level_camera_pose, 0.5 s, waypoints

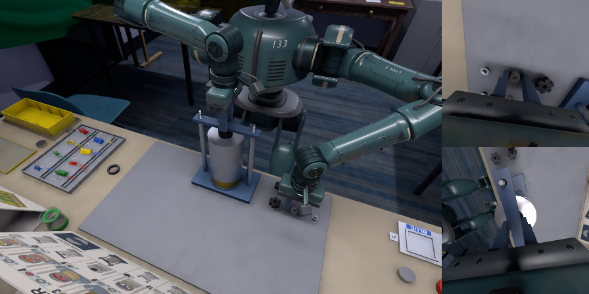R 5 418 513, 0 100 -1, -41 0 -91, 26. L 203 648 393, 1 100 0, -92 1 40, 28. Base. Camera 672, -1 70 71, 100 2 0
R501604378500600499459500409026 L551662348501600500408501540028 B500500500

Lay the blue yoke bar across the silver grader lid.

R501606378501600499459500409000
